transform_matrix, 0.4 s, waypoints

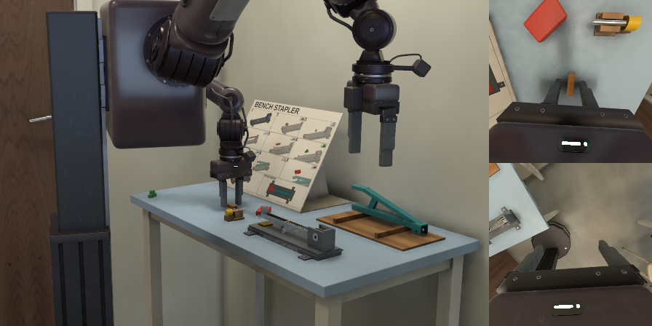R 376 -290 290, 0 0 -100, 0 -100 0, 110. L 310 429 18, 0 0 -100, -96 -29 0, 37. Base. Camera -126 -1305 506, 26 94 -21, 96 -26 0
right matrix: 1.000 0.000 -0.002 0.376 0.000 -1.000 0.000 -0.290 -0.002 0.000 -1.000 0.290; gripper: 0.110
left matrix: 0.286 -0.958 -0.001 0.310 -0.958 -0.286 0.004 0.429 -0.005 0.000 -1.000 0.018; gripper: 0.037
base: 0.000 0.000 0.000

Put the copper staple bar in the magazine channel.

right matrix: 1.000 0.000 -0.001 0.376 0.000 -1.000 0.001 -0.290 -0.001 -0.001 -1.000 0.290
left gripper: 0.000
